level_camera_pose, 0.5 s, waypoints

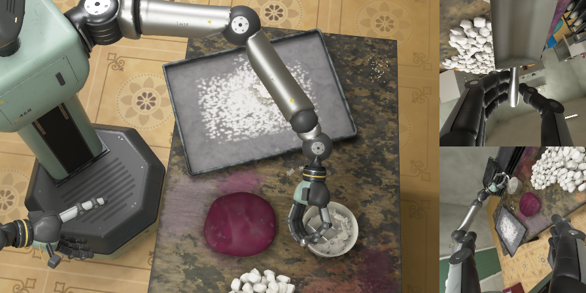R -326 1410 381, 79 56 25, -38 76 -53, 126, tips 0 -75 145, 23 74 147, 0 74 147, -23 74 147. L 188 1617 405, -10 47 -88, 86 -40 -31, 13, tips 0 18 145, 23 -12 146, 0 -13 146, -23 -13 146. Camera 1848, -2 93 38, 100 2 0
R419852345579556525462576447126t500500500i500500500m500500500r500500500 L547904351490547412586460469013t500500500i500500500m500500500r500500500

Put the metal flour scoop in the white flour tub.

L547920351494553415583456467000t500472486i500517492m500516493r500518492
